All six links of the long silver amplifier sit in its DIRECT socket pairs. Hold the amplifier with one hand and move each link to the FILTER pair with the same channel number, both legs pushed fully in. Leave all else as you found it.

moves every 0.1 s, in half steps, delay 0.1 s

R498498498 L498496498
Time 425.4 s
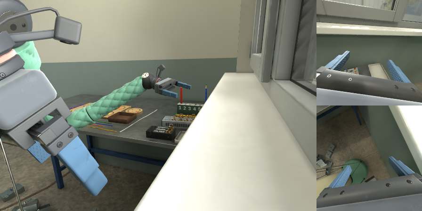C515 R471533302524592532582499442110e434562191 L530542460578517439437514424110e376580458

R498494498 L498494498
R496486500e502490502 L498486498e506490502
R496476500e500478502 L496474500e504478500
R498466498e498468500 L496464500e504466500
R498458498e502460500 L496458498e506460502
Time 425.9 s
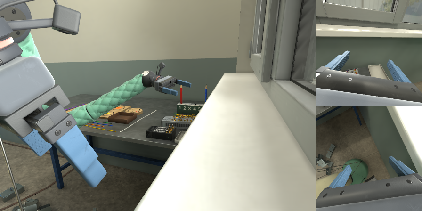C515 R471530302523592532582499442110e434560191 L530539460578517439437514424110e376578458

R496448498e508454503 L498448498e508456505
R496444500e510454505 L498442500e508454507
R498450500e506456504 L498448500e506454504
R498456500e502458502 L498454498e506458502
R498458498e500460500 L496456498e506460500
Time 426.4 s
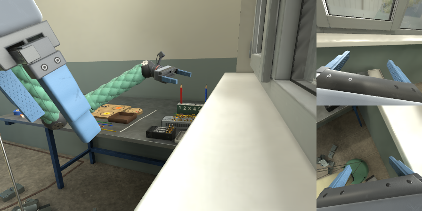C515 R471516302523592532582499442110e435546191 L530525460577517439437514424110e376564459

R498456498e502458500 L496454498e506458502
R500450498e506452498 L498456500e506458502
R500498500500500500500 L500496500
hold
hold
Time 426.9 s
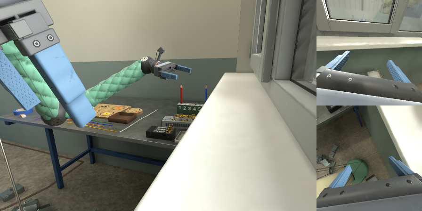C515 R470514303523592532582500442110e435544191 L530522460577517439437514424110e377561459

hold
hold
Re497510512
Re494522524
Re492528530
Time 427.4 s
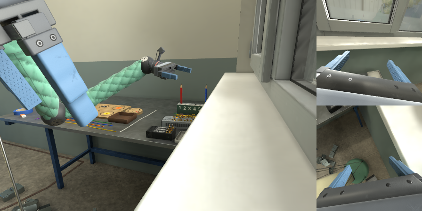C515 R471514303523592532582500442110e435544192 L530522460578517439437514424110e377561459

Re494524524
L494492500
R496498498 L496494500
hold
hold
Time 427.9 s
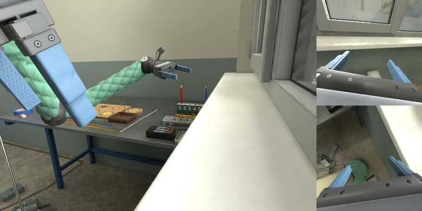C515 R471514302523592532582500442110e433549196 L530522460577517439437514424110e376561459

R507538486516498499460 L496506502502498502500
R513580479532498500460 L492516505502494506500
R511600481540500499460e326550439 L485528509501490510500
R510600497541502493460 L483542515503488514500
R511588521539504489460 L485552521505486516500
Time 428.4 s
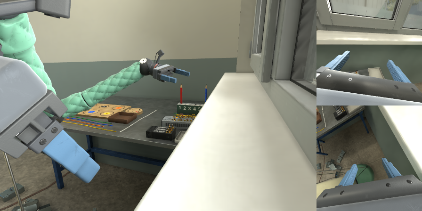C515 R473531300523582552582512444062e408557187 L528527462579522443440511421110e373561459

R511574543537506486468 L486558523505484518500
R510558557535508482500 L486558523503484518500
R510544561535508480500 L482556523503484516500
R508526563535506478500 L481554521505484516500
R504512560533506478500 L481552519505486518500
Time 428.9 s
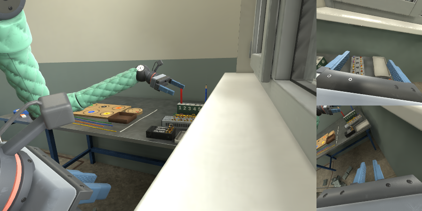C515 R477548313536557574582519445022e377570193 L524544468582537456451505413110e364558459

R500500558533504478500 L483550517505486518500
R500492556534502476500 L483554519505484518500
R501484550532498476500 L483554521505484516500
R499478544531492478500 L483552521505484516500
R498472536533488480500 L483552519505484518500
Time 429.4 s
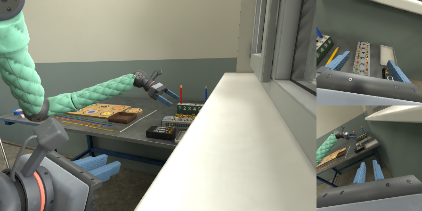C515 R477547328544525586585518451022e363577205 L520559474580551469463502407110e358556460

R496468528533484480500 L483550517503486518500
R497466522531482482500 L485536515503490512500
R497466514527480484500e541488483 L489522509501494508500
R497470508523482487500e521504509 L494508504502496504500
R496474504519486489500e506514524
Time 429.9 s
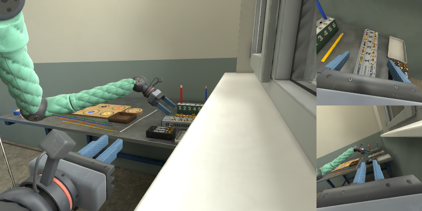C515 R477539335532494595594515469022e371574199 L517569478576561478472500404110e355555459

R496484500510492493500e501512520 L496496498500500500500
Re501504510
L498496498
hold
hold
hold
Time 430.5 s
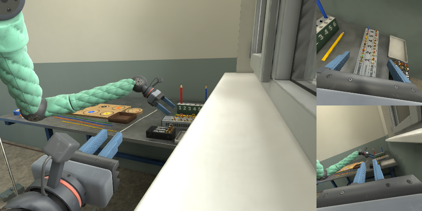C515 R477537335527486595596513475022e371575202 L517570478576562478472500404110e355555459

R496496500 L496494498
R494494498 L496492498
hold
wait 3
R498492500
R498486500e504490502 Le502490500
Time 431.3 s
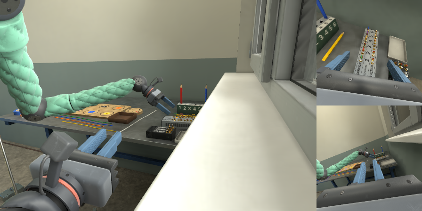C515 R477536335527486595596513475022e371575202 L517569478576562478472500404110e355555459

R498482498e502482504 L498498498e500484496
R496478498e500478504 Le502482494
R496474498e502476502 Le503482492
R498468498e504470502 Le503478490
R498462500e504466502 Le503474490
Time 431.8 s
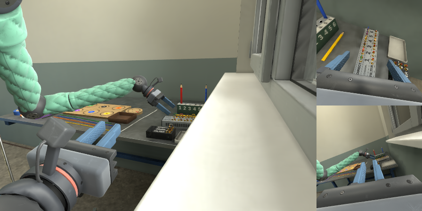C515 R477531335527486595596513475022e371571202 L517569478576562478472500404110e355551458

R498460500e504462502 Le503472490
R496458498e504460502 Le503470488
R496456498e504458500 Le505468488
R498456498e504458502 Le505468488
R498456498e504460502 L496498500e505468488
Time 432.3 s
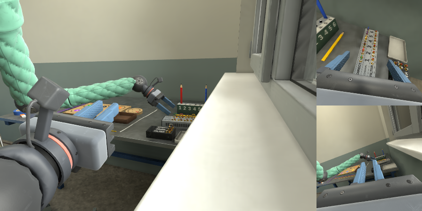C515 R477521335527486595596513475022e371560202 L517569478576562478472500404110e355543455

R496454500e504458502 Le505468488
R496454500e504458502 Le507468488
R498456498e504458502 Le507468490
R498460498e502462502 Le507470490
R498464498e502466502 Le509472491
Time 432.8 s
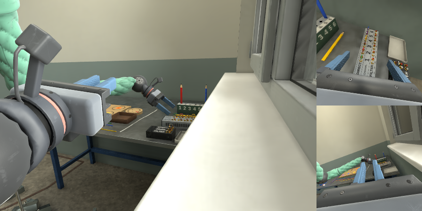C515 R477509335527486595596513475022e371549202 L517569478576562478472500404110e355534451

R496468500e504470502 L498494498e507476492
R496470500e504474502 Le506480494
R498476498e504480502 Le506484496
R498480498e504484502 Le506488496
R496486498e504490502
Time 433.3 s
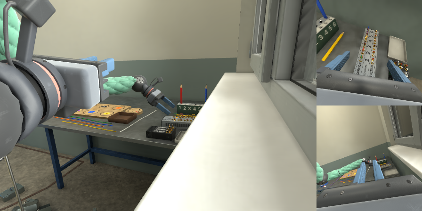C515 R477501335527486595596513475022e371541202 L517569478576562478472500404110e356528449

Re504494502
hold
R498496500
hold
hold
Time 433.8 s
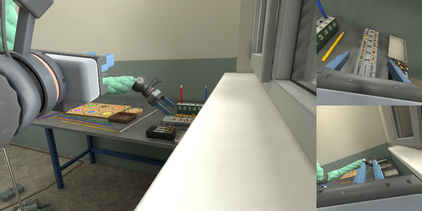C515 R477500335527486595596513475022e371539202 L517569478576562478472500404110e356527449

R502482500512506505500 L506498496500500500490
R506468500524512508500 L516502495
R512462499529514510500 L531510492
R516462495529516512500 L543516489502500502500
R523464489531520514500 L549524487
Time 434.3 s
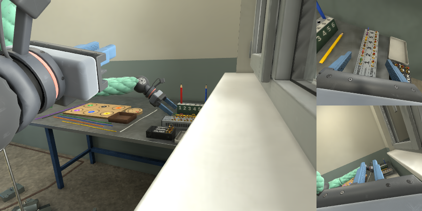C515 R478495335534475591593521471022e365543210 L521571477576562478472500404100e360528449

R525468484529522514500 L549530485500500502500
R526472478529522516500 L543536485500500502500
R528476474527522516500 L535536486502500502500
R530484472527524516500 L523528491
R532490470523528516500 L512516495500500502460
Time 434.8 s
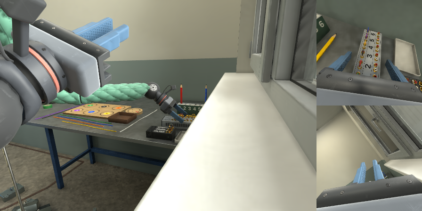C515 R486488331554459574582543463022e354549229 L533580474574564478472500404100e373532448

R532496470521530517500 L504506496500500500460
R532500466519530517500 L500500498500500500460
R530506464517530517500 L498496500500500500460
R530512466515532519500 L498496498500500500490
R528518470511532521500 L498496498500500500490
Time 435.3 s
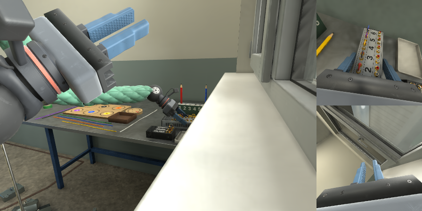C515 R495487323577458548563562453022e346552244 L535583473574564478472500404075e375533447

R524520473509528521500 L498496498500500500490
R513514483505518512500
R500504494502506504500
hold
hold
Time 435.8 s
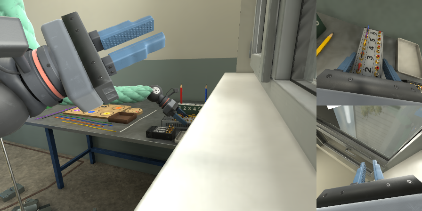C515 R501492318590467529544573447022e349551241 L535583473574564478472500404075e375533447

hold
hold
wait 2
L496496502
hold
hold
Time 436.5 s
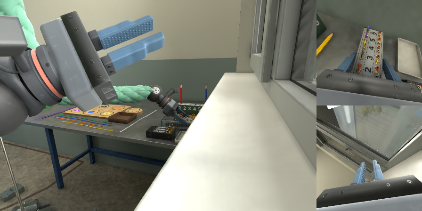C515 R501491318590467529544573447022e350551240 L535583473574564478472500404075e375533447

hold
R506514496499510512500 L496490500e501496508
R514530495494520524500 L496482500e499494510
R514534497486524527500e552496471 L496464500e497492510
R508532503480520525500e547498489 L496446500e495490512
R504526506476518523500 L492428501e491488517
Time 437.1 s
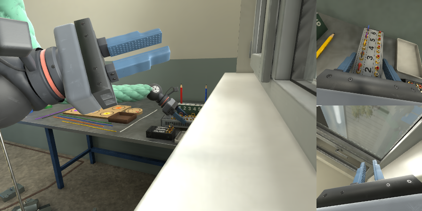C515 R504497317596480519527575439022e357551234 L535581473573565478472500404075e374532449

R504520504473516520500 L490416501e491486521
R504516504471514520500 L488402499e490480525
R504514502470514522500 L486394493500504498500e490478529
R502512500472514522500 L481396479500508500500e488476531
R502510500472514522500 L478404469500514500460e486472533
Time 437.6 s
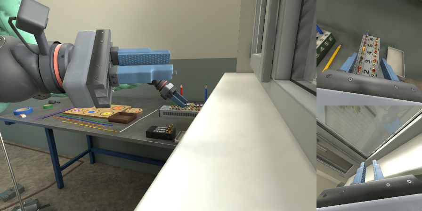C515 R505504319600506505501557418022e370551235 L532556473573564477470500404065e369526456

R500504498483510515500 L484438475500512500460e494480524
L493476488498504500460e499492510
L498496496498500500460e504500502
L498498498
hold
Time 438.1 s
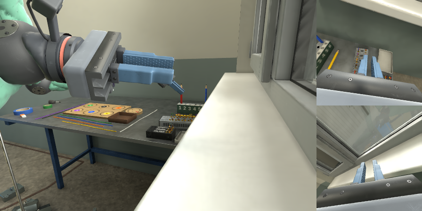C515 R506505319599515498492548413022e373551237 L530545469572564473465499406001e367523459

R496498498500500502500 L496498500500500500540
R496498498496502506500 L496506502500498500540
R496498500489506513500 L496518506500498500540
R494498500485508521500 L493536510500496500540
R492498497482510525500 L491550513500494498540
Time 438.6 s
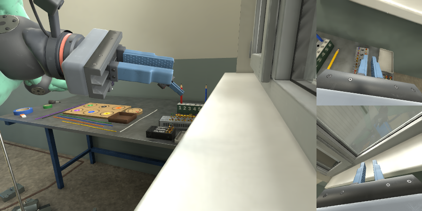C515 R506505319598522495486542411022e376551241 L529549470572565474466499406034e367524457

R492500497482510527500 L489558515502492498540
R492500497480510529500 L487560515502492500540
R490498497480510529500 L487558515500494500529
R490498497480510527500 L489552513500494500500e501510486
R490498497480510529500 L491540509e503506492
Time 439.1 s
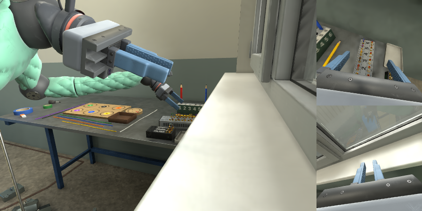C515 R504506319590541482471523407022e383551250 L527564474573564478472500404110e365528451

R490496497482510527500 L494524506500496500500e504504494
R492496497484508523500 L496508502
R494498498489506515500
R494498496495504508500
hold
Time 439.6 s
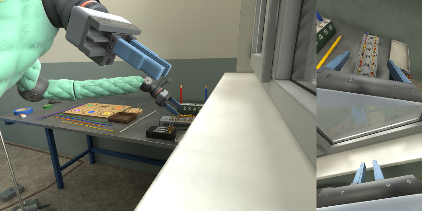C515 R503506319577555469462501408022e392550261 L526570475574564480474500403110e365529449

hold
R498496500
hold
hold
hold
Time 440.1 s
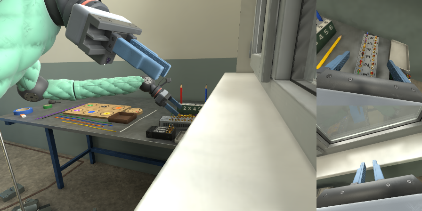C515 R503506318576556468461500408022e392550262 L526570475574564480474500403110e365529449

hold
L504510498502500500490
L512526497
L518540493
L523546491
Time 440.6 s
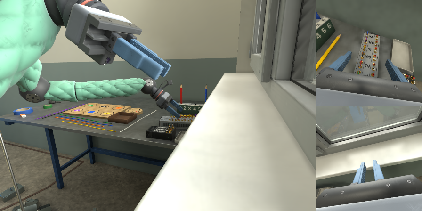C515 R503506318576556468461500408022e392550262 L528574475574565481474500403100e367530449

L518542493
L512530497
L504514496
hold
hold
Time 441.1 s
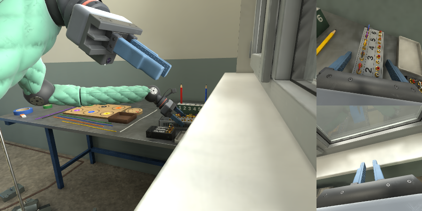C515 R503506318576556468461500408022e392550262 L532584474574565481474500403100e372533446

L498496500500500498460
L498496500500500498460
L498496498500500500460
L498496498500500500460
L498496498500500500490
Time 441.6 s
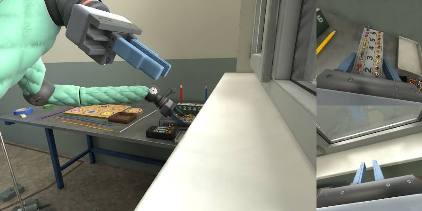C515 R503506318576556468461500408022e392550262 L532583474574564481474500403075e372533446

L498496498500500500490
L498496498500500500490
L498492498
L498486500
L498474500
L498464500
L498466498
L496470498
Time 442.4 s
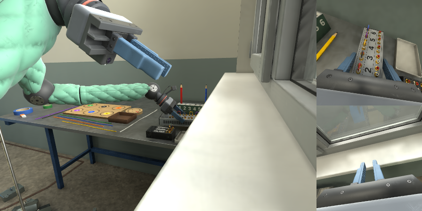C515 R503506318576556468461500408022e392550262 L533580474574565481474500403075e372532447

L496480500
hold
hold
hold
L496486498
L496476498
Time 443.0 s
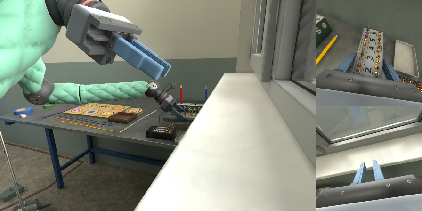C515 R503506318576556468461500408022e392550262 L532577474574564481474500403075e371532447

L496462500e501492514
L496446500e501490518
L496430500e501488520
L496414496e500486524
L493402488500504498500e498480530
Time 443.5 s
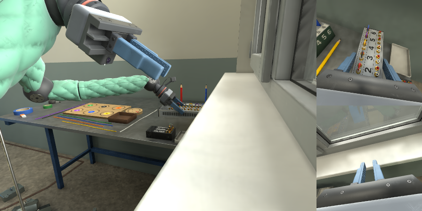C515 R503506318576556468461500408022e392550262 L532567474574565481474500403075e370530450

L485394477500510498500e494474534
L479394461500516498500e492470536
L473402446500522498500e490470535
L468406436498526498500e490470537
L465414430498528498500e492468536
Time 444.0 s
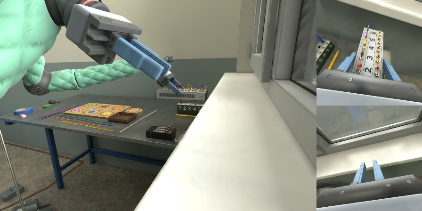C515 R503506318576556468461500408022e392550262 L528542466571565473464501407075e366523459

L465418424500530498500
L463422419500532498500
L466428412498534500500
L470436408498536500500
L479442398500538498500
